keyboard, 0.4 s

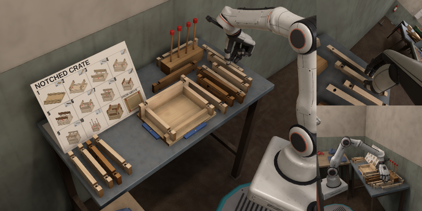R 345 1045 1310, -10 99 -9, 75 13 65, 20, tips 21 46 176, 34 87 178, 9 87 178, -14 57 94, -31 55 84. Base. Camera 1925, 0 72 69, 100 0 0

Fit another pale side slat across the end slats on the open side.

> f1
